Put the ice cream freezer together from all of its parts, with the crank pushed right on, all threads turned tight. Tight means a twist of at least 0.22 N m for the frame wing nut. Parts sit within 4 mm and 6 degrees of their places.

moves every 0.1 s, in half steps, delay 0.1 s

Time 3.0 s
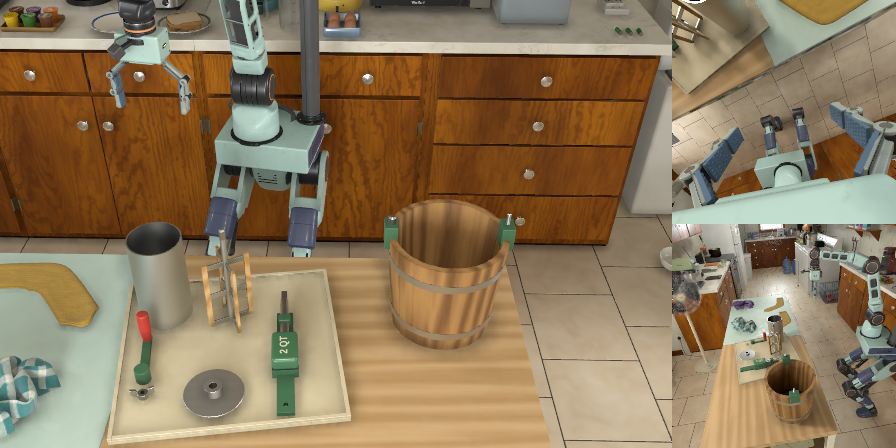C537 R401693615500600500402500520138e439642692

hold
R500496500
R500484500e500484500
R500470500e500468500
R500458500e500460500
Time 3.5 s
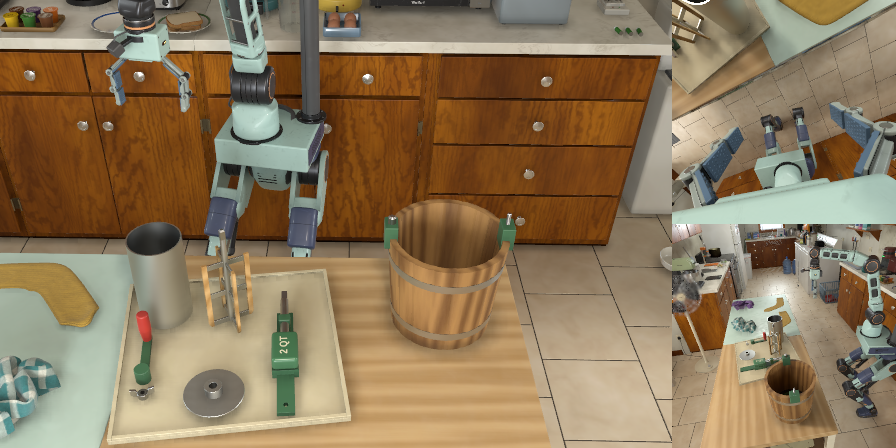C537 R401691615500600500402500520138e439641692

R500448500e500460497
R500452500e499460499
R500460500e500460500
R500462500e500460500
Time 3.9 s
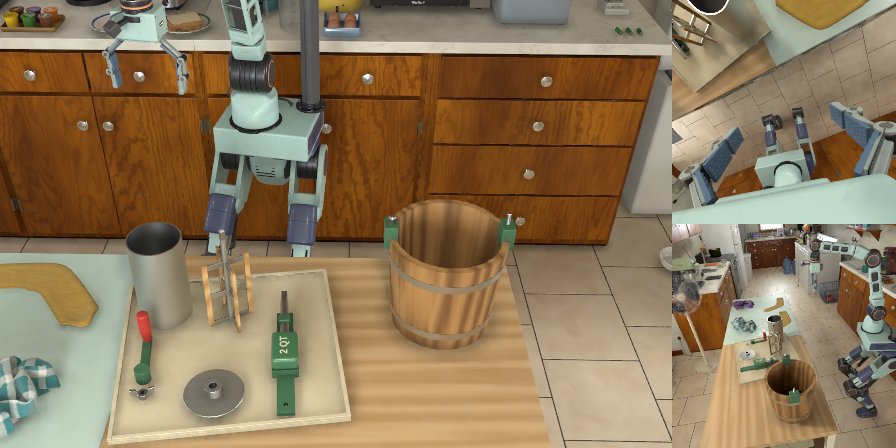C537 R401681615500600500402500520138e439632691

R500460500e500460500
R499460501e500458500
R500460500e500458500
R500460500e500458500
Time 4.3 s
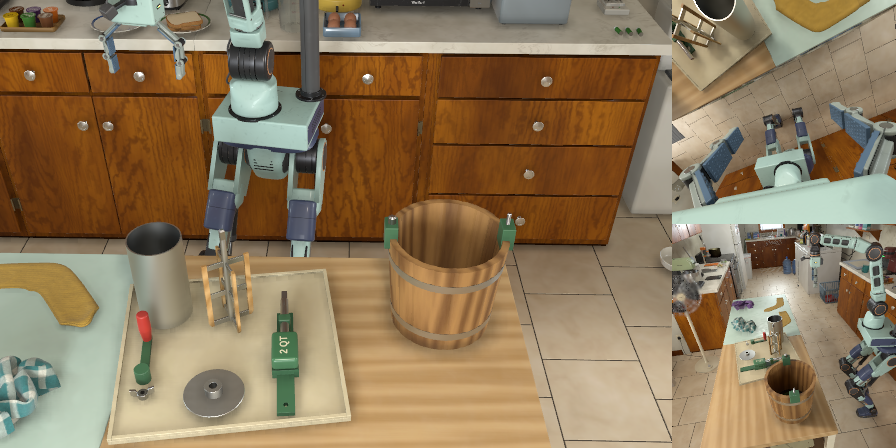C537 R401672615500600500402500520138e439623691

R500462500e500458500
R500472500e500458503
R500484500e500472503
hold
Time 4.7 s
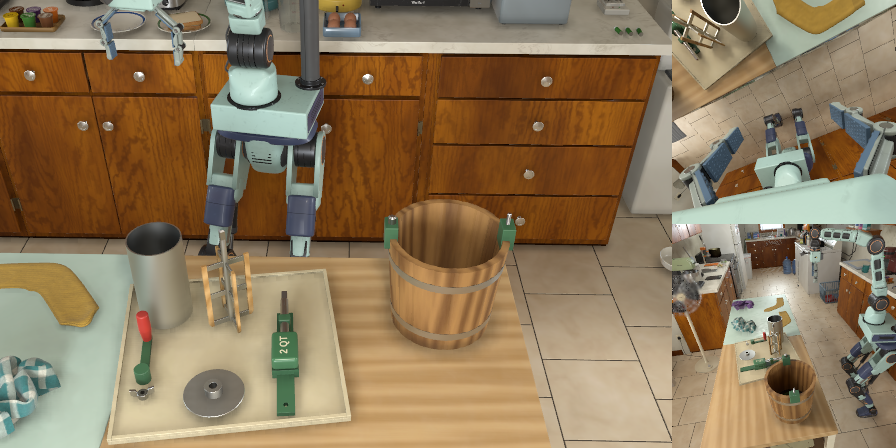C537 R401664615500600500402500520138e439614692

hold
hold
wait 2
B503502502
B511507505
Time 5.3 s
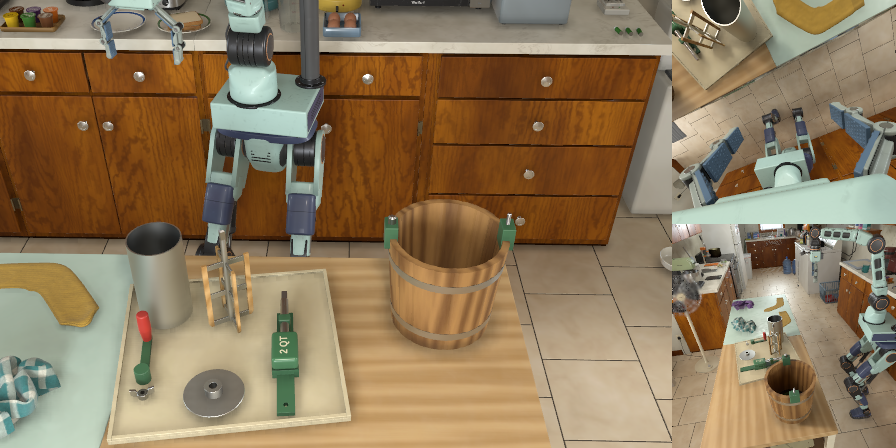C537 R401664615500600500402500520138e439612692

B520514510
B529521514
B537527518
B543531521
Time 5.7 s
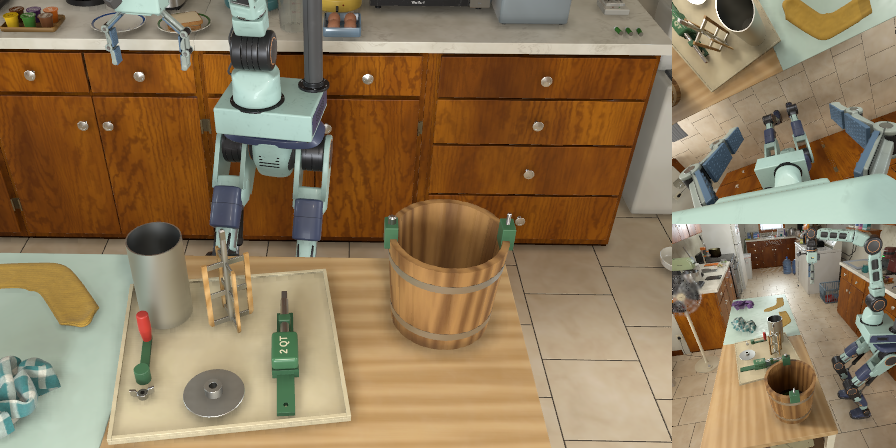C537 R408664605500600499402500517138e443612683

B546533523
B548534523
B549535524
B547534523
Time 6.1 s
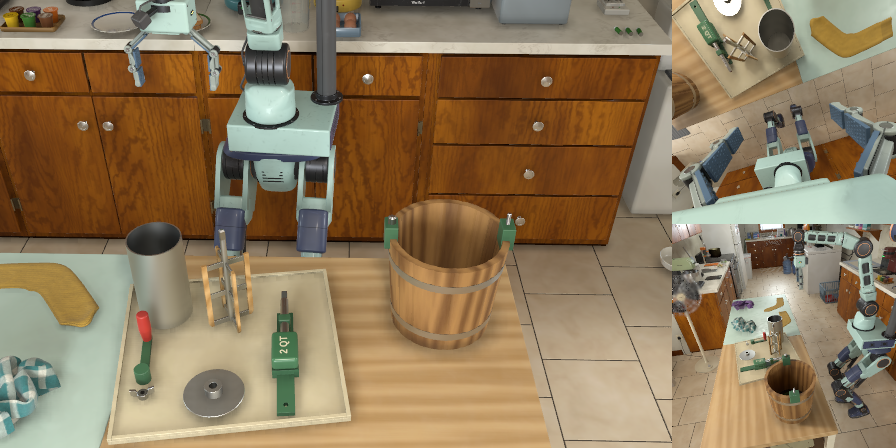C537 R426664580500600500401500511138e456612660

B543532522
B538527519
B530522515
B522515511
